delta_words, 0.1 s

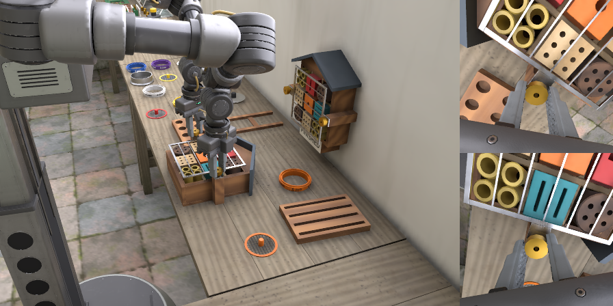R -35 671 960, 0 100 0, 64 0 77, 26. L -113 669 1178, 0 100 0, -73 0 -68, 26. Base. Camera 1585, 0 54 84, 100 0 0

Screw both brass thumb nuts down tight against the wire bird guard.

R up 1 near 1 cw 28 close 26 L right 0 cw 27 close 26 B500500500
